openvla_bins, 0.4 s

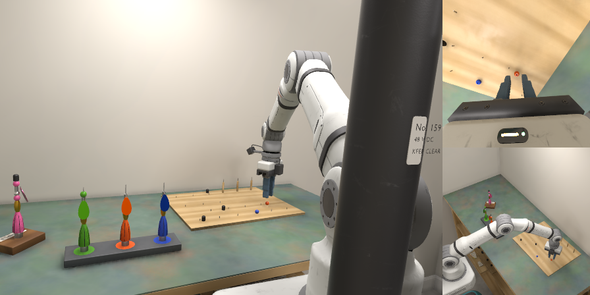R 168 166 1117, -6 99 14, 58 -8 81, 24. Base. Camera 376, 6 -99 -15

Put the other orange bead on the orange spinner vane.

129 133 129 128 128 128 55 128 128 128
